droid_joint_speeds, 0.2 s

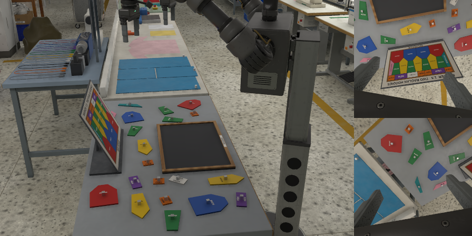R joints 136 16 -137 66 -84 52 124, 590 -297 528, 0 0 -100, 0 100 0, 110. L joints 134 -5 -147 50 -84 70 124, 609 167 551, 0 0 -100, 0 100 0, 110. Torso joints 838. Base. Camera -85 1733 955, 27 -86 -42, -96 -29 -2

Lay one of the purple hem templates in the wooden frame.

[0.00, 0.01, -0.01, -0.01, 0.00, 0.01, -0.02, 0.00, 0.00, -0.02, 0.00, 0.00, 0.00, 0.01, 0.00, 0.00, 0.000, 0.000, 0.000, 0.00]
